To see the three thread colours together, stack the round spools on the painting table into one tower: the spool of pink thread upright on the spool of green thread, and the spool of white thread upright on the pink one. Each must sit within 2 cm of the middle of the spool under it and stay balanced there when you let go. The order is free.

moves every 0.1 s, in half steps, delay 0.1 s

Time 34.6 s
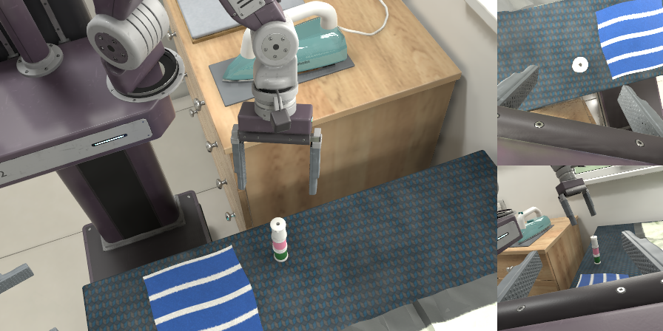C555 R410677319583508555556496417110e351628328 L494695371495595469401500516110e462581412

hold
hold
hold
hold
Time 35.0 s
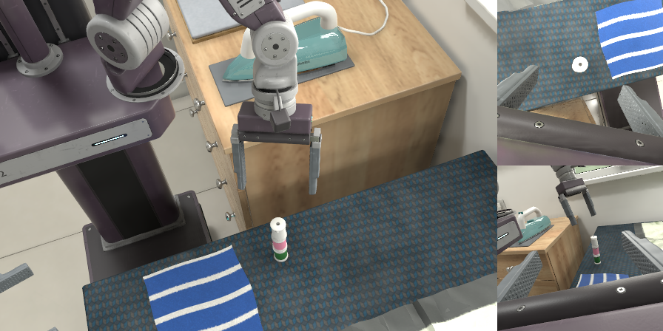C555 R410677319583508555556496417110e350628328 L494695371495595469401500516110e462581412

hold
hold
hold
hold
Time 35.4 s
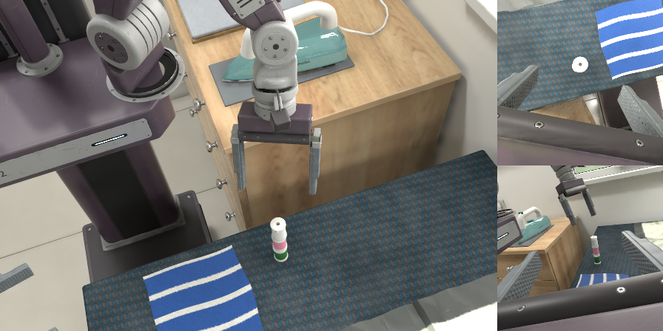C555 R410677319583508555556496417110e350628328 L494695371495595469401500516110e462581412

done
